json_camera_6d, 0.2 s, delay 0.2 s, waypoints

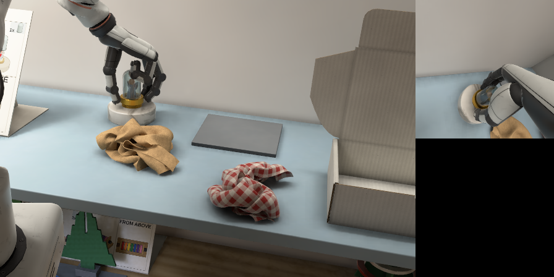R -195 -112 1349, -6 92 40, 86 -15 48, 60, tips 22 27 177, 34 107 178, 9 108 178, -15 60 80, -31 59 73. Camera 531, 6 -91 -41
{"arm": {"position": [-0.195, -0.112, 1.349], "rotation": [-0.499, -0.373, 0.782, 0.865, -0.152, 0.479], "gripper": 0.060, "thumb": [0.022, 0.027, 0.177], "index": [0.034, 0.107, 0.178], "middle": [0.009, 0.108, 0.178], "ring": [-0.015, 0.060, 0.080], "little": [-0.031, 0.059, 0.073]}}

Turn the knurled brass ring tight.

{"arm": {"position": [-0.194, -0.114, 1.349], "rotation": [-0.872, -0.252, 0.420, 0.485, -0.326, 0.811], "gripper": 0.065, "thumb": [0.021, 0.024, 0.177], "index": [0.035, 0.109, 0.178], "middle": [0.009, 0.109, 0.178], "ring": [-0.015, 0.058, 0.090], "little": [-0.030, 0.056, 0.081]}}
